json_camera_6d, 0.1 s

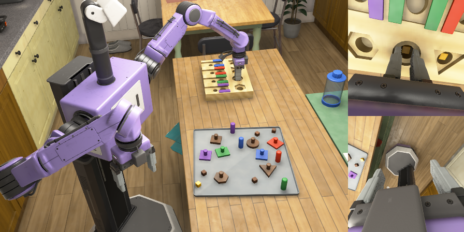R -104 167 999, 8 78 62, -77 44 -46, 94. L 332 -206 1871, 8 78 62, -1 -62 78, 21. Base. Camera 1082, -8 -78 -62
{"right": {"position": [-0.104, 0.167, 0.999], "rotation": [0.632, 0.443, -0.635, -0.771, 0.441, -0.460], "gripper": 0.094}, "left": {"position": [0.332, -0.206, 1.871], "rotation": [-0.997, 0.067, 0.039, -0.011, -0.621, 0.784], "gripper": 0.021}, "base": [0.000, 0.000, 0.000]}

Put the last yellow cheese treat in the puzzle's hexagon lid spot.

{"right": {"position": [-0.105, 0.167, 0.999], "rotation": [0.633, 0.443, -0.635, -0.771, 0.442, -0.459], "gripper": 0.094}, "left": {"position": [0.319, -0.205, 1.831], "rotation": [-0.997, 0.053, 0.056, 0.011, -0.622, 0.783], "gripper": 0.021}, "base": [0.000, 0.000, 0.000]}
